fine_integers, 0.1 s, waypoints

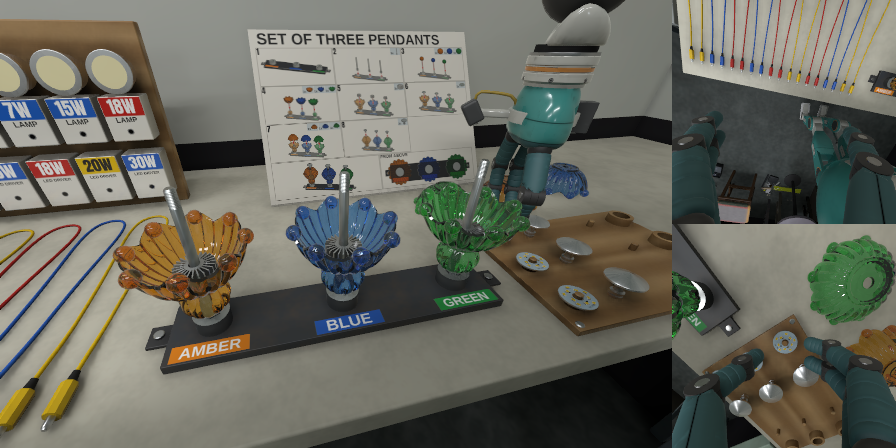R 433 -343 59, -1 0 -100, 83 -56 -1, 44, tips 0 -31 146, 12 30 147, -12 30 146. L 335 372 292, 0 0 -100, 7 -100 0, 126, tips 0 75 145, 12 -74 147, -12 -74 147. Base. Head -18 32. Camera 193 -27 241, 80 -26 -53, -31 -95 0
43266,-34273,5914,-27702,-14674,137,4364,0,-3096,14587,1151,2963,14674,-1152,2992,14640,33535,37178,29222,31386,1094,-34,12610,0,7514,14545,1152,-7406,14654,-1152,-7406,14654,0,0,0,-3117,5633

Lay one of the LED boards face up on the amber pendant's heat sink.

43184,-34231,3718,-27709,-14747,86,4370,0,-3044,14585,1151,2908,14667,-1151,2937,14728,33494,37167,29235,31388,1016,50,12610,0,7514,14544,1152,-7406,14654,-1151,-7406,14654,6,37,0,-3059,5589
